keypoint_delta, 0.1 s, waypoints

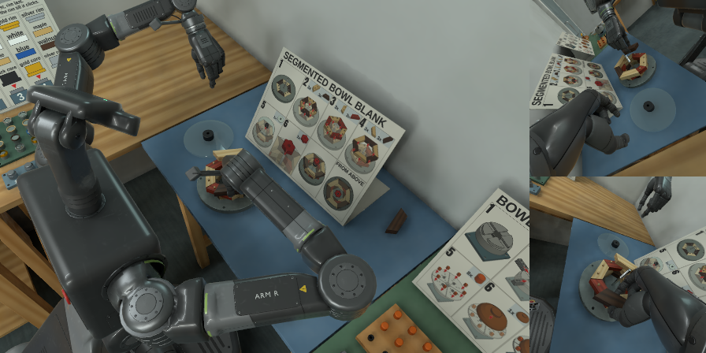R -95 840 616, -10 100 -1, -11 0 99, 10, tips 15 30 124, 16 65 125, 6 45 63, -10 43 56, -22 42 51. L -175 768 957, -1 100 1, -59 -1 81, 22, tips 15 -21 124, 15 -73 125, 6 -44 74, -10 -40 66, -21 -39 59. Base. Camera 931, -1 79 61, 100 1 0

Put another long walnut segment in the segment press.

R499503501500500511502500490t501515496i501487496m500500500r500500500l500500500 L500499499503501497498501504t500499500i500501500m500500499r500500500l500500499 B500500500
